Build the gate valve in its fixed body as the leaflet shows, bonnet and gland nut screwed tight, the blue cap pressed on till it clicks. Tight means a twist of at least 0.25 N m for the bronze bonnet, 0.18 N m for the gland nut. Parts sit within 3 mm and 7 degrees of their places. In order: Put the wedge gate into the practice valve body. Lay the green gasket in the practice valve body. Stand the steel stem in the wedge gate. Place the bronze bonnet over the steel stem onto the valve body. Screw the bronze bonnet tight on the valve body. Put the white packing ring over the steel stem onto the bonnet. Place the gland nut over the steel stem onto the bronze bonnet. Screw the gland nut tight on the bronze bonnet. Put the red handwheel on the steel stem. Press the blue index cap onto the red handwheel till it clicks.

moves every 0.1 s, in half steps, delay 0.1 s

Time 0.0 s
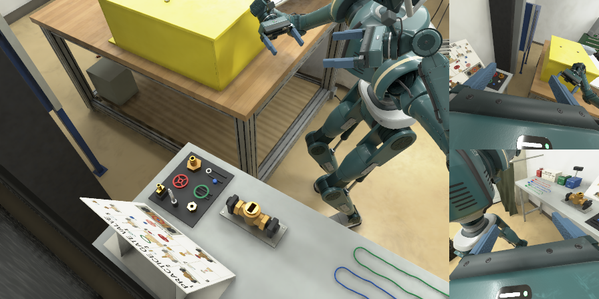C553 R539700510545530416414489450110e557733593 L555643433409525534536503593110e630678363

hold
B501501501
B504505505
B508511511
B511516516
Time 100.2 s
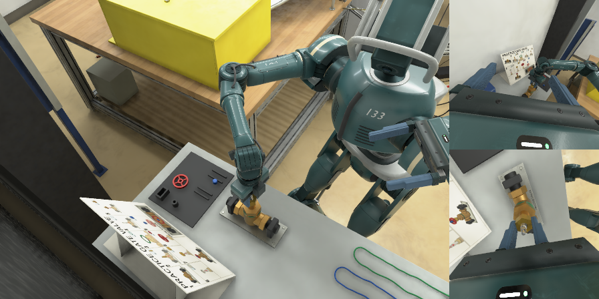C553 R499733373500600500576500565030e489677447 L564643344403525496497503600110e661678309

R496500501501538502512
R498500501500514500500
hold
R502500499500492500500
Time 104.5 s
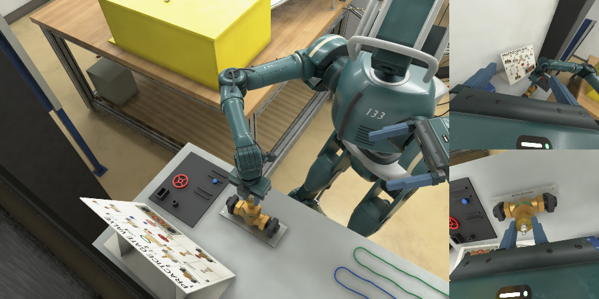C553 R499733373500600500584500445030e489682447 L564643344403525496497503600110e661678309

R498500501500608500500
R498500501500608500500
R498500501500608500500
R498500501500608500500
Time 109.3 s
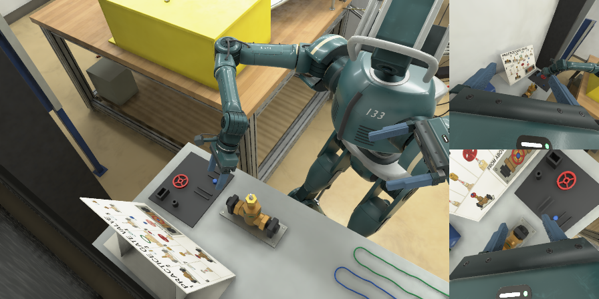C553 R467732393462588471459512590072e485680486 L564643344403525496497503600110e661678309

R432548546489474526500
R432548546489474526500
R432548546489474526500
R434546545488474529500
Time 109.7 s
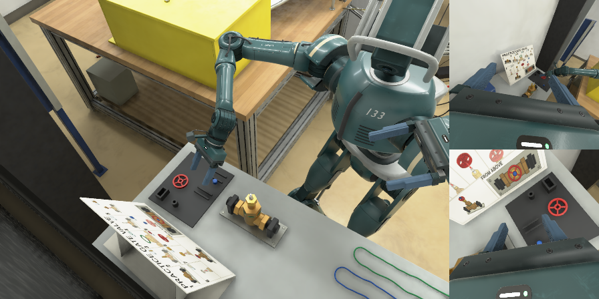C553 R454741401454578457442510581072e488684498 L564643344403525496497503600110e661678309

R439544541488474529500
R444540537489474526500
R452536532491480521500
R462536528493486514500
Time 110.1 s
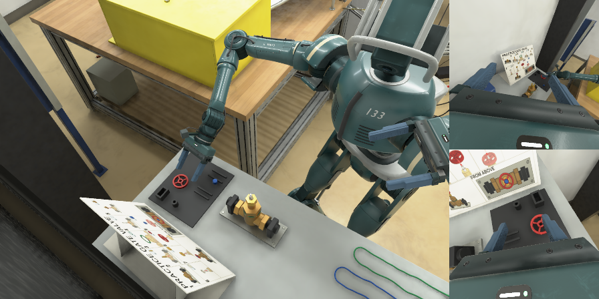C553 R440751410450564442426503567072e493691509 L564643344403525496497503600110e661678309

R475536518497492508500
R487534510e497510493
R496520501
hold
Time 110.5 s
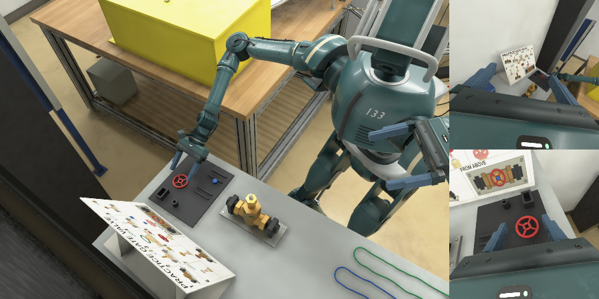C553 R435759415450559437421500562072e494694509 L564643344403525496497503600110e661678309

hold
hold
R496514495
R492528490
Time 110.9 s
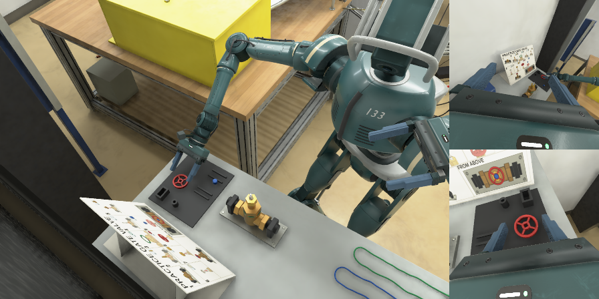C553 R434759415450559437422500562072e494694509 L564643344403525496497503600110e661678309

R491532488
R494526490
R495516493
hold
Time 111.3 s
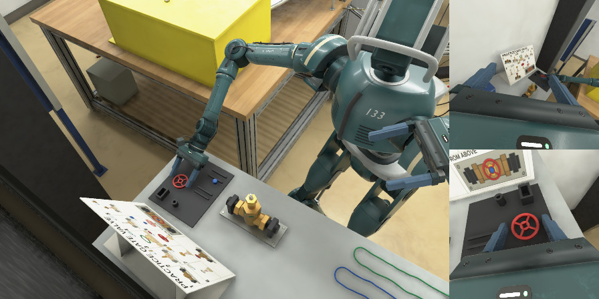C553 R433765412450559437422500562072e493698506 L564643344403525496497503600110e661678309

hold
R503500501500500500476
hold
R500500500
hold
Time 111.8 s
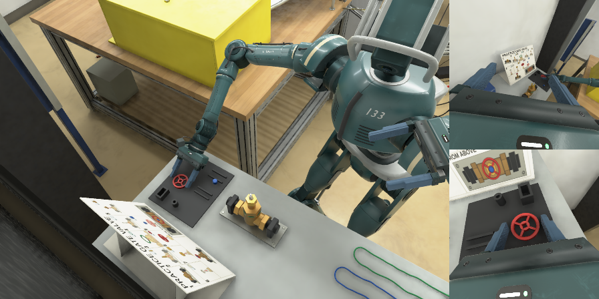C553 R433766412450559437422500562058e493699506 L564643344403525496497503600110e661678309

hold
hold
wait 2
R509474494
R521448487500502500500
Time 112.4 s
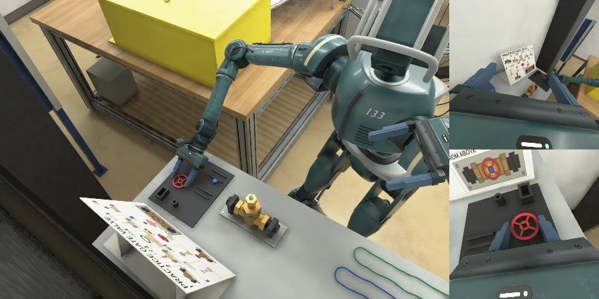C553 R433766412450559437422500562057e493699506 L564643344403525496497503600110e661678309

R540434476502506499500
R556432463500508500500e500482504
R565430457500508500500
R567432456500506500500
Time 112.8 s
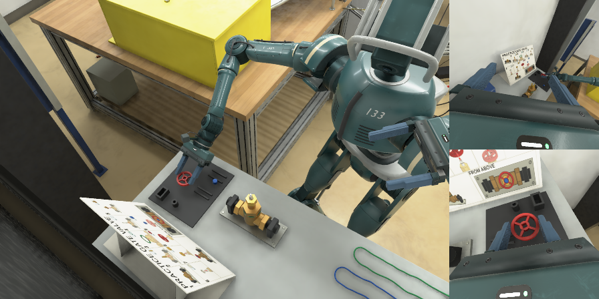C553 R442751406447559439424500566057e493694507 L564643344403525496497503600110e660678309

R568432456500506500500
R568432456500506500500
R568432456500506500500e482482466
R568434456500508500500e479476457
